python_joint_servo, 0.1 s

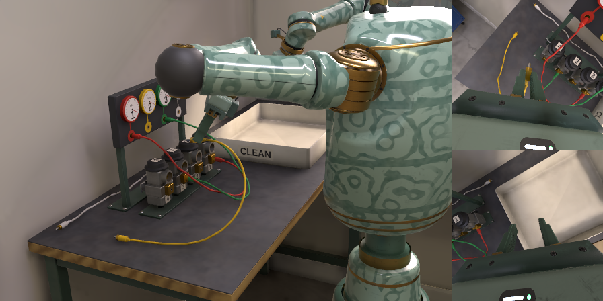R joints 125 68 -117 138 -139 96 57, 412 -296 237, 46 -12 -88, -26 -97 0, 45. L joints 107 44 -99 137 -153 122 76, 403 198 230, 46 22 -86, 44 -90 0, 11. Torso joints 391. Camera -202 1231 628, 43 -83 -34, -89 -45 -4
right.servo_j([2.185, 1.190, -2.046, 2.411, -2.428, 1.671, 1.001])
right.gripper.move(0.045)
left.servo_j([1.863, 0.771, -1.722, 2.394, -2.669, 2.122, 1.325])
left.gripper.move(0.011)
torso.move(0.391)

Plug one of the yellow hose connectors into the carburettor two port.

right.servo_j([2.178, 1.189, -2.049, 2.409, -2.432, 1.663, 1.006])
left.servo_j([1.864, 0.585, -1.720, 2.323, -2.619, 2.072, 1.386])
left.gripper.move(0.000)
torso.move(0.394)
